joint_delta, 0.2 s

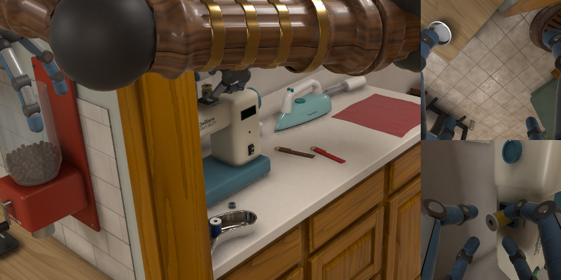R joints 34 74 -97 93 23 -64 -58, 921 -118 355, 78 -2 -63, -42 72 -55, 61, tips 0 -40 179, 40 0 179, 0 41 178, -41 0 179. L joints 79 98 -77 89 98 -103 102, 610 629 608, 0 0 -100, 0 -100 0, 195, tips 0 110 179, 110 0 179, 0 -110 179, -110 0 179. Torso joints 654. Camera -307 1001 953, 67 -60 -43, -69 -72 -8

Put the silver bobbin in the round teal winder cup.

R522496490566485458522499i501500500m500500500r500500500
